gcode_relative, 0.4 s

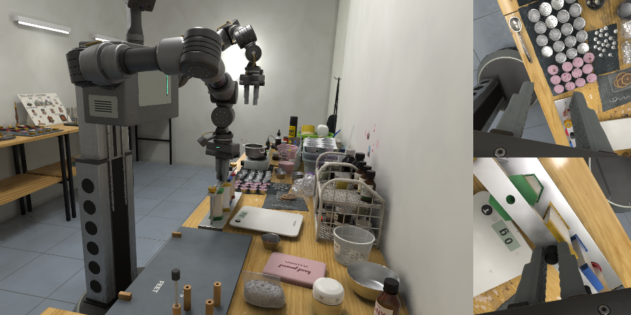R 431 -66 139, 0 0 -100, -96 27 0, 14. L 401 349 370, 0 0 -100, 92 -40 0, 40. Base. Camera 803 -1037 461, -31 92 -24, 95 32 4

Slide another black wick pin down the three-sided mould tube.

T1 G91 G1 X0.2 Y-0.1 Z1.5 A0.0 B0.0 C0.0 S28.6
